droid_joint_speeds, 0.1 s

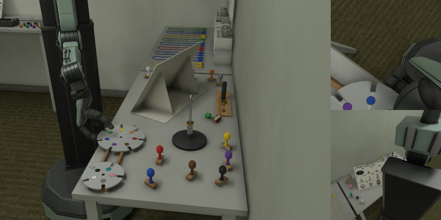R joints 3 0 92 14 -86 113, 524 70 43, 35 71 -61, -27 -55 -79, 50, tips 19 22 149, 31 91 150, 8 91 150, -13 48 80. Torso joints 798. Base. Camera 1638 -38 728, -84 27 -47, 31 95 0

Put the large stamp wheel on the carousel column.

[0.08, -0.03, -0.06, 0.36, 0.25, -0.13, 0.57, 0.000, 0.000, 0.000, 0.000, 0.000, 0.000, 0.000, 0.000, 0.000, 0.000, 0.000, 0.000, 0.000, 0.000, 0.000, 0.00]
